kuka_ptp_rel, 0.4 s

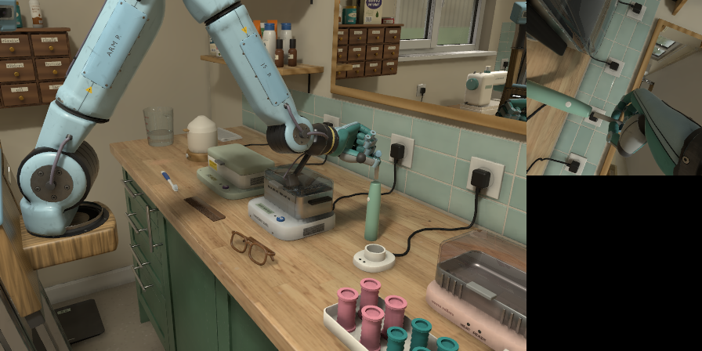R joints 19 26 -4 126 -27 -50 -61, 840 -258 189, 72 -60 -34, 65 76 4, 0, tips 17 36 106, 20 54 108, 6 45 63, -10 43 56, -22 42 51. Torso joints 665. Camera 162 -920 483, 47 82 -34, 87 -50 0

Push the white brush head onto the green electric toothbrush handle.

PTP_REL {A1 -0.05, A2 0.62, A3 -0.05, A4 0.03, A5 0.26, A6 -0.58, A7 -0.33}
SET_thumb({thumb_x 1.6, thumb_y 7.6, thumb_z -6.5})
SET_index({index_x 1.8, index_y -6.8, index_z -6.6})
